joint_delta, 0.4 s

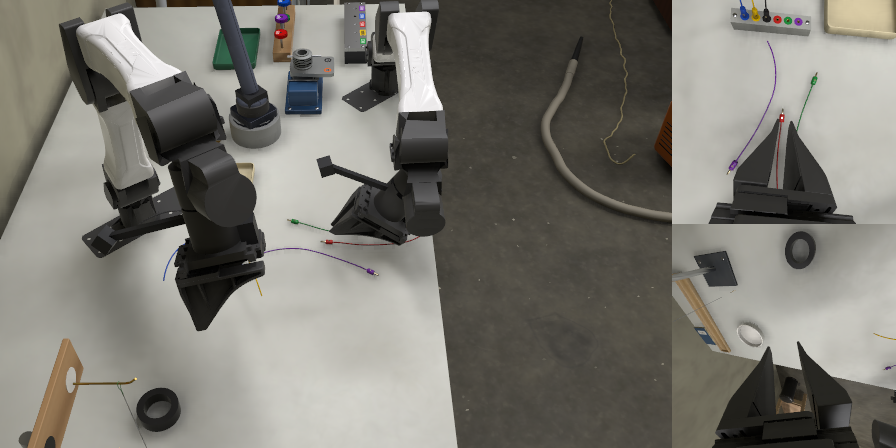R joints -7 15 72 71 93 -63, 454 -396 1000, 37 -9 -93, -76 55 -35, 34. L joints 38 52 58 75 58 77, 335 -77 843, -39 -36 -85, -65 76 -2, 13. Camera 974 -610 1701, -54 45 -72, 66 76 -2

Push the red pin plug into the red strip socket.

L500502515485504528500
